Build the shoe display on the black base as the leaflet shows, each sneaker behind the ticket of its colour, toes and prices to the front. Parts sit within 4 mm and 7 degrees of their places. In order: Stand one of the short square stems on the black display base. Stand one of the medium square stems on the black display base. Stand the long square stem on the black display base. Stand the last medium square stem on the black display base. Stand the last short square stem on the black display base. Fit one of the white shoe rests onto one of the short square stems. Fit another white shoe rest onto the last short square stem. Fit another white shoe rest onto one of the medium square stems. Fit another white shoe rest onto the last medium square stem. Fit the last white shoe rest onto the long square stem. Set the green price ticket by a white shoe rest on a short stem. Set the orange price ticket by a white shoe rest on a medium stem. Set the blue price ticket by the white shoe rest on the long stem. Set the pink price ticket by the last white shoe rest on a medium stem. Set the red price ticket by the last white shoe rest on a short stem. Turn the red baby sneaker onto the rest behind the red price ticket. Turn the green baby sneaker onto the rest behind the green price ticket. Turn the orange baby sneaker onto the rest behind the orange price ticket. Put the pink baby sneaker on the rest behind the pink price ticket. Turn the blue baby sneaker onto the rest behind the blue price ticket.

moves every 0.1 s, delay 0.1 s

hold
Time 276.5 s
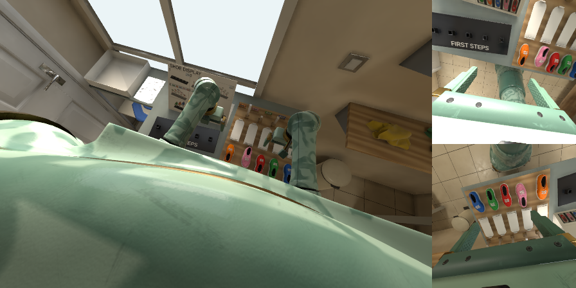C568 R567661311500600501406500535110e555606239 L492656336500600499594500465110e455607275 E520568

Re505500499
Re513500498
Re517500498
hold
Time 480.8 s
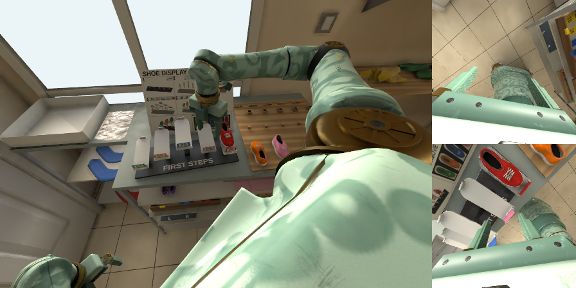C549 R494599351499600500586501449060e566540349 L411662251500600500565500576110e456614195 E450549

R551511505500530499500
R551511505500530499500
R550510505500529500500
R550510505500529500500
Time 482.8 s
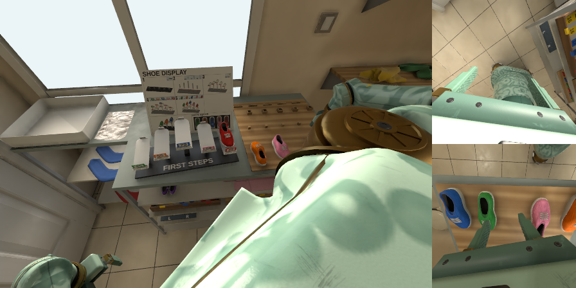C549 R605623362499600501405499469060e614536296 L411662251500600500565500576110e455614195 E450549

R525508503501516499500
R514510502501509500500
R506510501500503500500
R502506500
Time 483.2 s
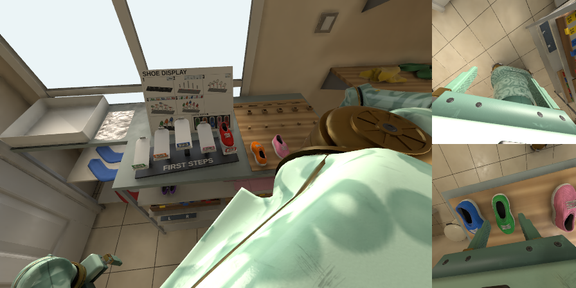C549 R614627363499600502401499489060e614541296 L411662251500600500565500576110e456614195 E450549

hold
hold
hold
hold
R500500500
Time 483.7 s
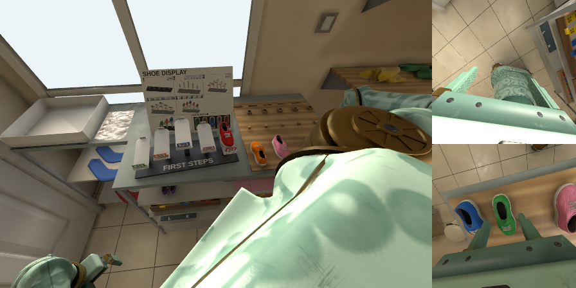C549 R614628363500600501401500489060e614541297 L411662251500600500565500576110e456614195 E450549

hold
R499500500
hold
R499500500
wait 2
R502507500
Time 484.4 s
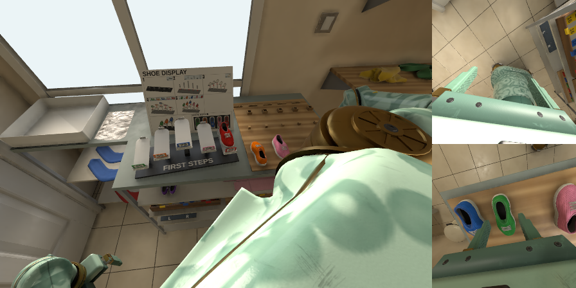C549 R614629363500600501401500489060e614541297 L411662251500600500565500576110e456614195 E450549

R503516500
R502525500
R501529500
R500523500
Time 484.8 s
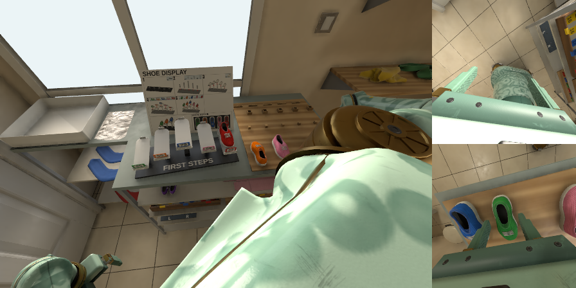C549 R615635363499600501401500489060e613545299 L411662251500600500565500576110e456614195 E450549

R500515499
R500507499e499507499
hold
hold
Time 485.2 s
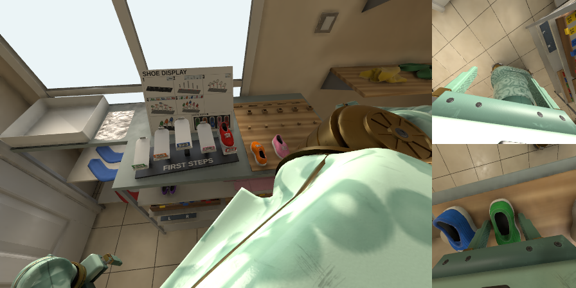C549 R615643363499600501401500489060e612549300 L411662251500600500565500576110e456614195 E450549

R500499500500499500460
R500499500500499500460
R500500500500500500460
R500500500500500500490
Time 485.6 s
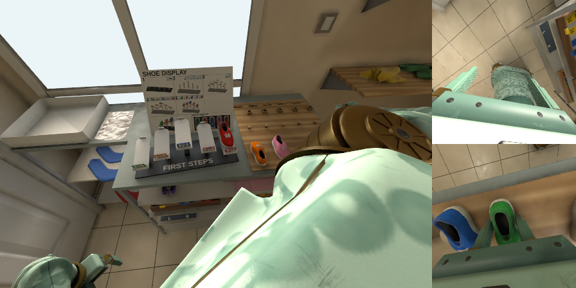C549 R615643363499600501401500489046e612550300 L411662251500600500565500576110e455614195 E450549

R500499500500500500490
R500499500500500500490
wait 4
R500490500
R498481500500499500500
R489475499500495500500
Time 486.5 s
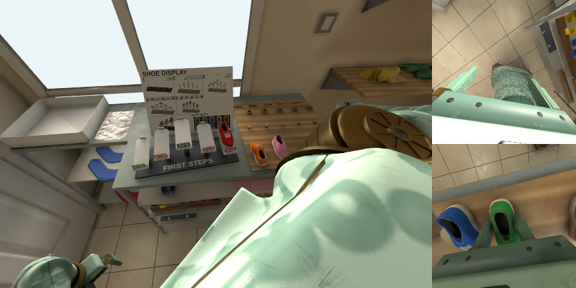C549 R615640363500600502401500488046e612549300 L411662251500600500565500576110e455614195 E450549

R478471498500490500500
R465471498500483500500e503482494
R455473497499478500500
R449476497499476500500
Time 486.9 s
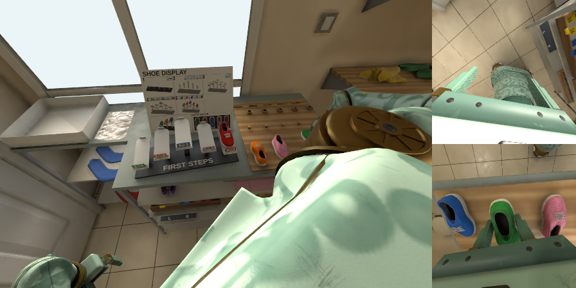C549 R603628362500600502405500469046e614540298 L411662251500600500565500576110e455614195 E450549

R447479498499475501500
R447482497499474501500
R446483497500474500500e494494516
R446483497500475500500e493498518
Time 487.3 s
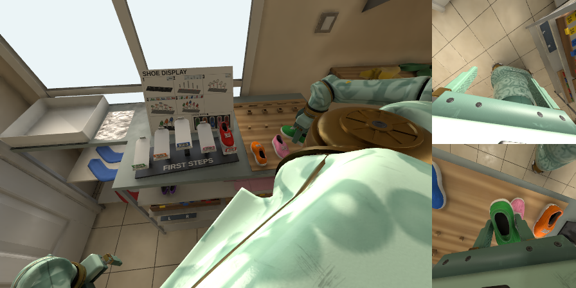C549 R581619361500600501423500436046e613534301 L411662251500600500565500576110e456614195 E450549

R446483497499474501500
R447483497499474501500
R447483497500475500500
R446483497500475500500
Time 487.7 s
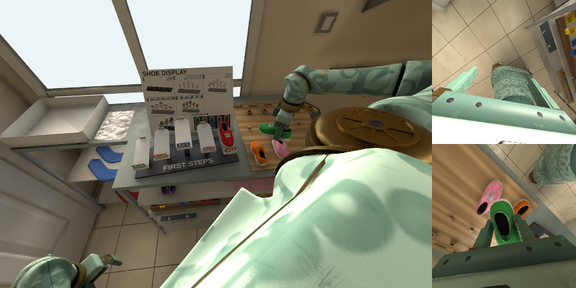C549 R558612360499600501453500412046e609533311 L411662251500600500565500576110e456614195 E450549

R446483497499474500500
R447483497499474500500
R447483497500474501500
R447483498500475501500
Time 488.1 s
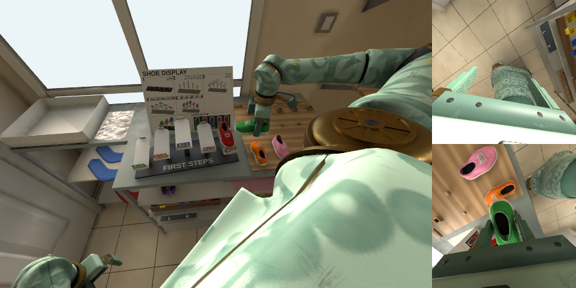C549 R535604359500600500490500401046e600533325 L411662251500600500565500576110e456614195 E450549

R447482497500475500500
R447483497500475500500
R447483497500474500500
R447484497500475500500
